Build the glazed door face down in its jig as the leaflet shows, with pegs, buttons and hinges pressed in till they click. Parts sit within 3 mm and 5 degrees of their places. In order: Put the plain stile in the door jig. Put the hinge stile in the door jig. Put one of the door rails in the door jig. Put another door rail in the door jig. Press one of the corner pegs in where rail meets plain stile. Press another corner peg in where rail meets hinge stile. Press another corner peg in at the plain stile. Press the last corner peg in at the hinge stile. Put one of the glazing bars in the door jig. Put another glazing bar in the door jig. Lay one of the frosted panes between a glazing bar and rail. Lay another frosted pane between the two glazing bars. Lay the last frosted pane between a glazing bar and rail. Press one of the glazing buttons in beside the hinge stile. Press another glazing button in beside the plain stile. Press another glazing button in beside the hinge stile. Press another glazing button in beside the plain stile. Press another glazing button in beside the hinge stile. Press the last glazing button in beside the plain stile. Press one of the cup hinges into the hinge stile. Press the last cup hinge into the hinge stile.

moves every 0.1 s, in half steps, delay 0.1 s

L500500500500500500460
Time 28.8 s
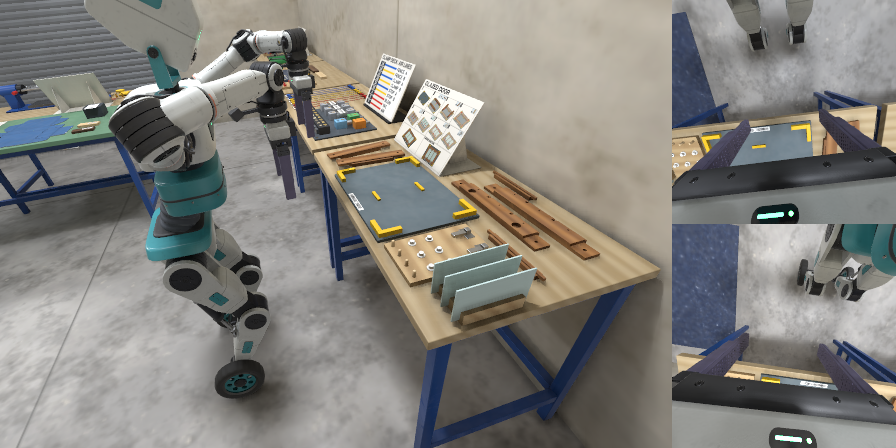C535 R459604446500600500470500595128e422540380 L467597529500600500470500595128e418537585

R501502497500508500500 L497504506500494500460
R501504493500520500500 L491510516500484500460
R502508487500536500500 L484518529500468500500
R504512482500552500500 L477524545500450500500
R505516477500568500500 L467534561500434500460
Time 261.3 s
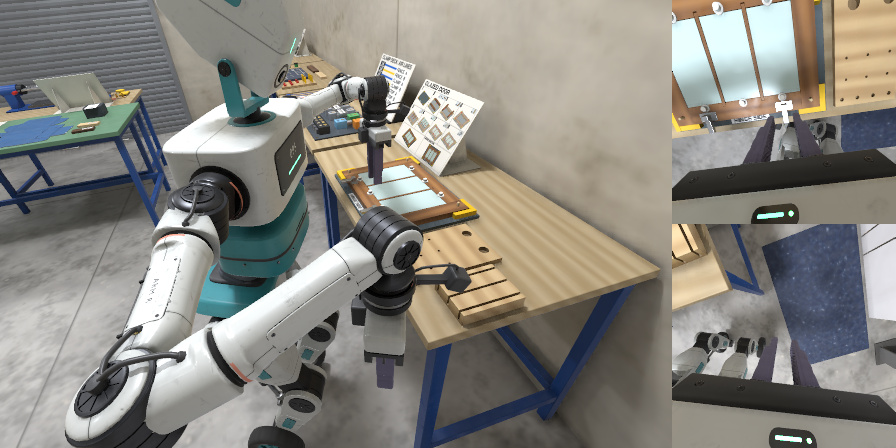C535 R510625324500600500483500401024e446577291 L521623481500600500528500404034e500572551

hold
hold
hold
hold
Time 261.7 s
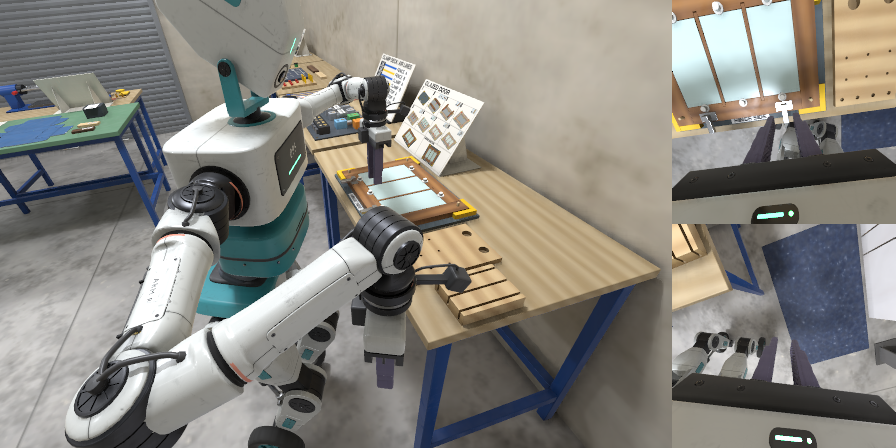C535 R510625324500600500483500401024e446577291 L521623481500600500528500404034e500572551

hold
hold
hold
hold
hold
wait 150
done
